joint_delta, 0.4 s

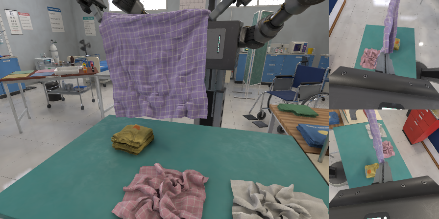R joints 124 26 -116 41 -69 63 28, 693 -264 1339, 25 66 -71, 95 -3 31, 2. L joints 122 32 -96 71 -62 40 64, 652 162 1336, 25 -66 -70, -97 -16 -19, 1. Torso joints 785. Base. Camera 1279 316 1277, -82 -43 -37, -46 89 0

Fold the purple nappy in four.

R496501510502496489501498 L500501498498500501498499 B481498617
